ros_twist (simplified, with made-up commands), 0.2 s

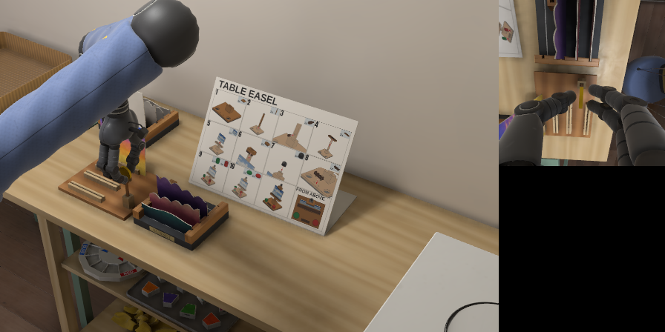R 653 -406 128, 1 0 -100, -93 37 -1, 19, tips 0 -22 176, 15 21 178, -15 20 177. Base. Camera -790 -1045 1269, 79 17 -59, 21 -98 0

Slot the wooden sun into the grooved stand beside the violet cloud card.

twist: {linear: {x: 0.000, y: 0.000, z: 0.000}, angular: {x: 0.00, y: 0.00, z: 0.00}}
gripper: {position: 0.011}
thumb: {thumb_x: 0.000, thumb_y: 0.013, thumb_z: 0.000}
index: {index_x: 0.000, index_y: -0.010, index_z: 0.000}
middle: {middle_x: 0.000, middle_y: -0.008, middle_z: 0.000}
cmd_vel: {linear: {x: 0.000, y: 0.000}, angular: {z: 0.00}}
